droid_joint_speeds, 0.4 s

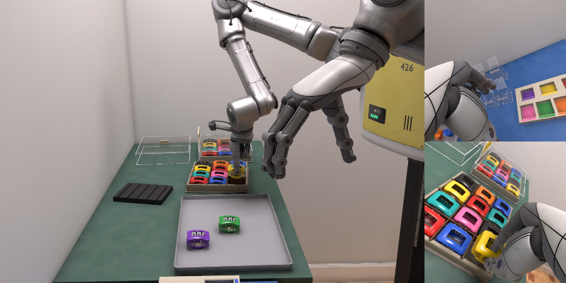R joints 108 64 -146 144 78 -69 -154, 380 -374 84, 3 3 -100, -43 -90 -4, 0, tips 17 39 134, 18 63 135, 7 48 68, -11 46 61. L joints 50 74 -21 132 71 -96 60, 567 319 365, 0 0 -100, -100 0 0, 104, tips 9 10 133, 25 -112 135, 7 -113 135, -11 -113 131. Torso joints 683. Base. Camera 887 803 566, -32 -90 -29, -94 35 -2

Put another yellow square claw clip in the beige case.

[-0.38, 0.04, 0.25, -0.07, -0.19, -0.20, 0.10, 1.00, 0.005, -0.001, 0.000, 0.000, 0.000, 0.000, 0.000, 0.003, -0.002, 0.000, 0.002, -0.002, 0.00, 0.00, 0.00, 0.00, 0.00, 0.00, 0.00, 0.00, 0.000, 0.000, 0.000, 0.000, 0.000, 0.000, 0.000, 0.000, 0.000, 0.000, 0.000, 0.000, 0.001, 0.000, 0.000, 0.000]
